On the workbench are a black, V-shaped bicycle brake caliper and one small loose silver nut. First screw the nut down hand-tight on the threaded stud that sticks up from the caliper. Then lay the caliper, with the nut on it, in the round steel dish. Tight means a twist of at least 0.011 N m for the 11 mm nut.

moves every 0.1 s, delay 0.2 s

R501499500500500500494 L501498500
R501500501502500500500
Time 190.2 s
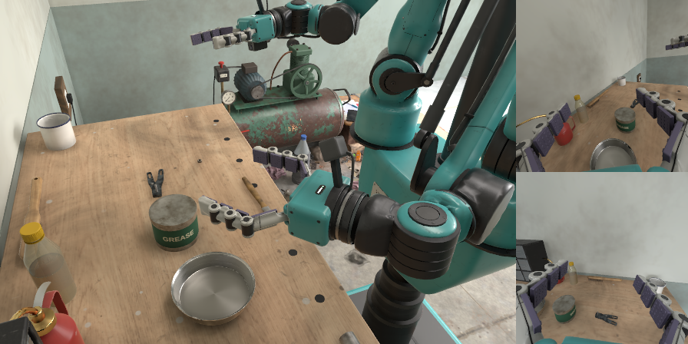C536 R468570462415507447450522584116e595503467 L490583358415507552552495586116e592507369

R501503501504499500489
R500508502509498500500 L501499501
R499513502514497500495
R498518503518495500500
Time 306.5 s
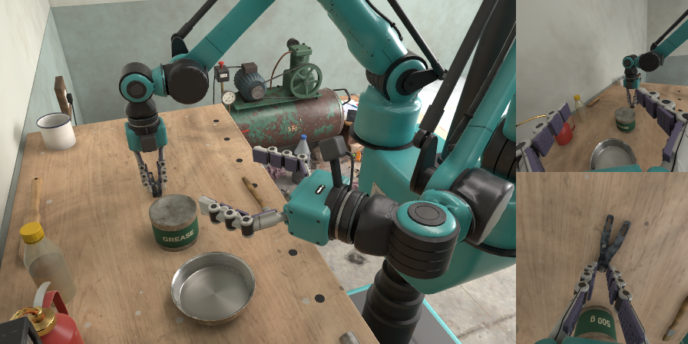C536 R438647436500600500589500545019e521527457 L490583358415507552552495586116e592506369

R501498500500442500500
R501499500500463500500
hold
hold
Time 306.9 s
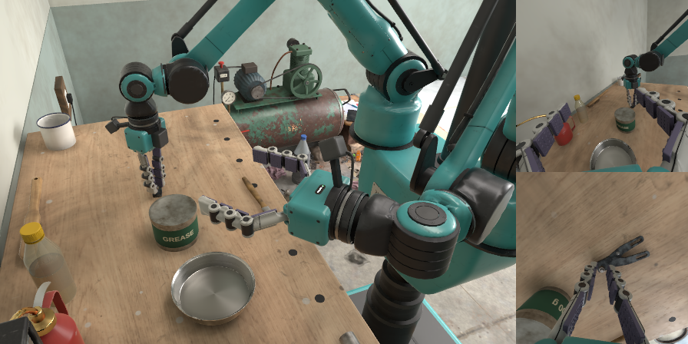C536 R438647436500600500536500593019e521527457 L490583358415507552552495586116e592506369

hold
hold
R500498501500500500489
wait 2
R501498500
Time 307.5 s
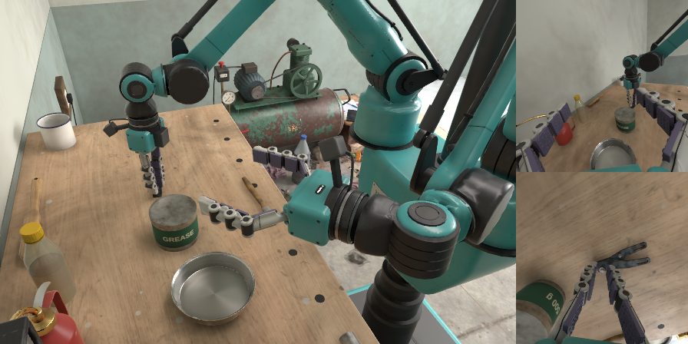C536 R438647436500600500527500596019e521527457 L490583358415507552552495586116e592506369

hold
hold
R501498500500504500497
R501499500500522500500
R501500500500544500500
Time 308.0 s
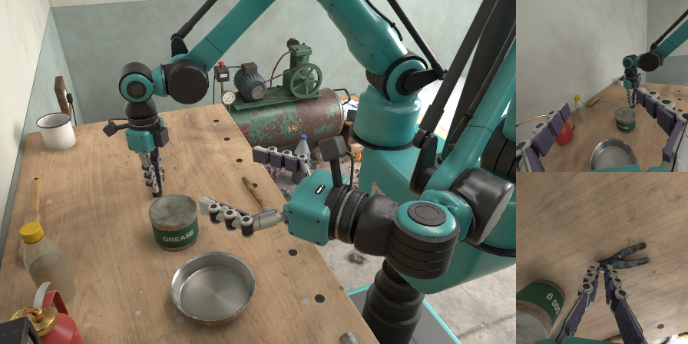C536 R438647436500600500527500596010e521527457 L490583358415507552552495586116e592506369

R501500500500560500500
R501500500500567500500
R501500500500570500500
R501500500500570500500
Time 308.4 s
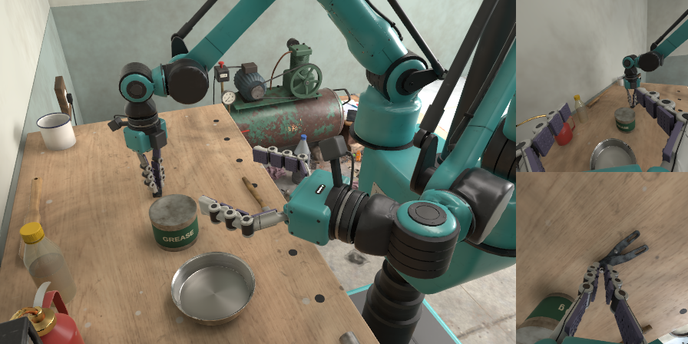C536 R438647436500600500562500579010e521527457 L490583358415507552552495586116e592506369

R501500500500570500500
R501500500500570500500
R501500500500571500500
R501500500500571500500
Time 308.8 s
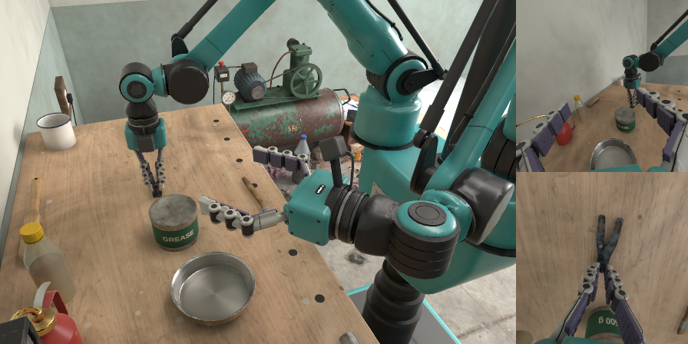C536 R438647436500600500599500511010e521527457 L490583358415507552552495586116e592506369

R500500500500570500500
R500500500500570500500
R500500500500570500500
R500500500500570500500
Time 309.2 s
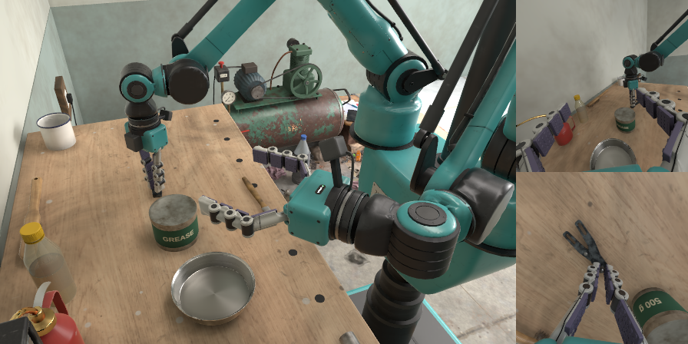C536 R438647436500600500577500436010e521527457 L490583358415507552552495586116e592506369

R500500501500570500500
R500500501500571500500
R500500501500571500500
R500500501500571501500
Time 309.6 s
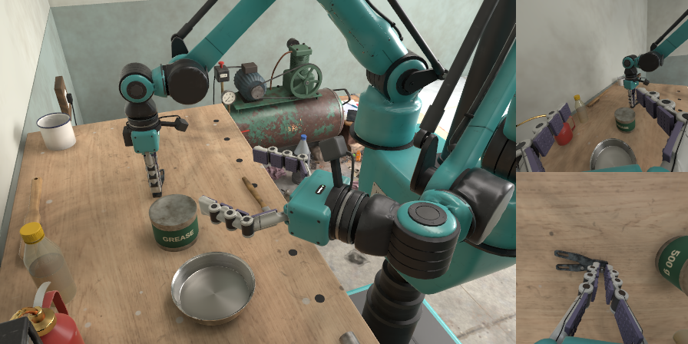C536 R438647436500600500507500400010e521527457 L490583358415507552552495586116e592506369

R500500501500570501500
R501500501500570500500
R501500501499570500500
R501500501499570500500
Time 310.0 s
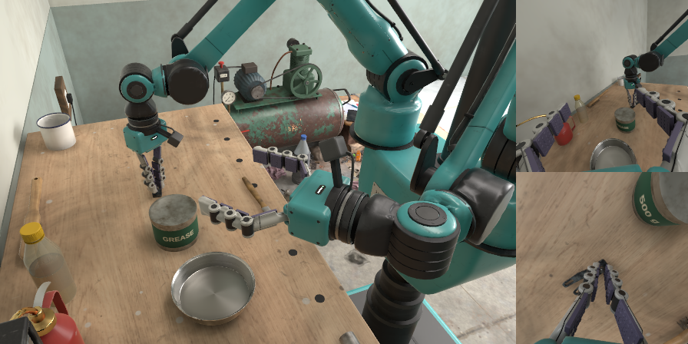C536 R438647436500600500433500426010e521527457 L490583358415507552552495586116e592506369

R501500501500570500500
R501500501500571500500
R501500501500571500500
R501499501500567500500
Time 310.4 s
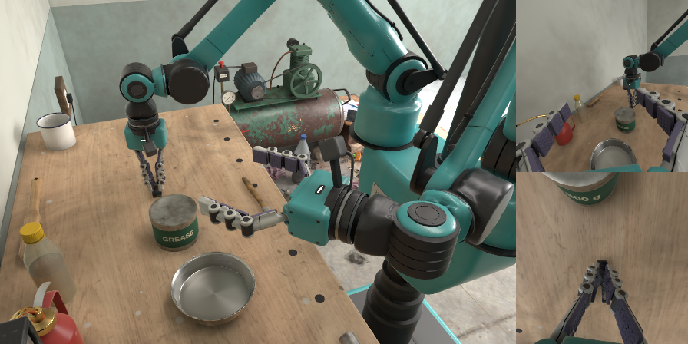C536 R438647436500600500400500497010e521527457 L490583358415507552552495586116e592506369

R501499501500548500500
hold
R501499501500510500500
hold
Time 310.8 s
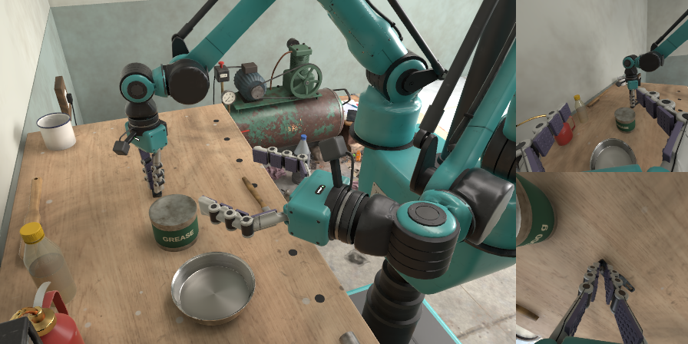C536 R438647436500600500425500566010e521527457 L490583358415507552552495586116e592506369

hold
hold
R501499501500500500509
hold
hold
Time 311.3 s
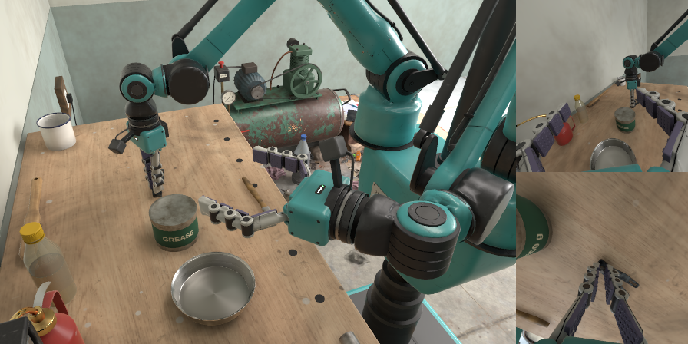C536 R438647436500600500431500572010e521527457 L490583358415507552552495586116e592506369

hold
R501498500500487500500
R501498500500466500500
R501498500500446500500
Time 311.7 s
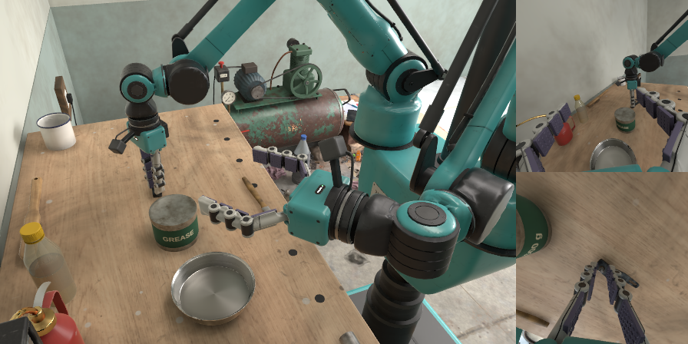C536 R438647437500600500431500572019e521527457 L490583358415507552552495586116e592506369

R501498500500436500500
R501498500500432500500
R501498500500430500500
R501498500500430500500
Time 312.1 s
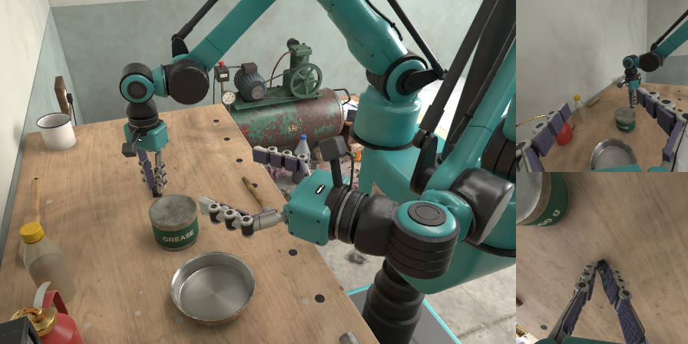C536 R438647436500600500405500531019e521527457 L490583358415507552552495586116e592506369

R500498500500430500500
R500498501500430500500
R501499501500430500500
R501499501500430501500
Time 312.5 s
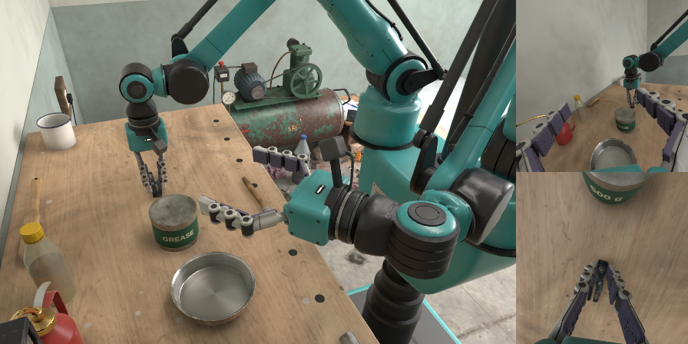C536 R438647436500600500411500454019e521527457 L490583358415507552552495586116e592506369

R501499500500430501500
R501498500500429500500
R501498500500429500500
R501498500500430500500
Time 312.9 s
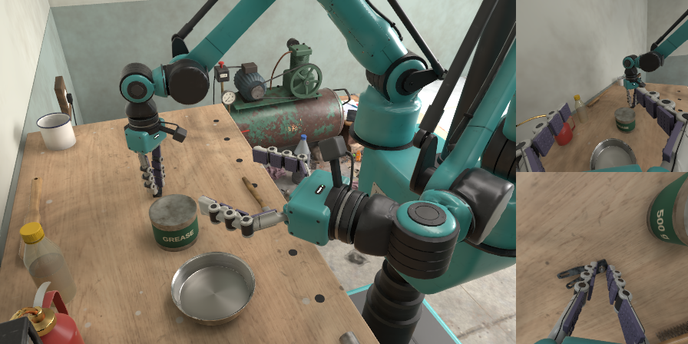C536 R438647436500600500472500404019e521527457 L490583358415507552552495586116e592506369

R501498501500430500500
R501498501500430500500
R501498501500430500500
R501498500500430500500
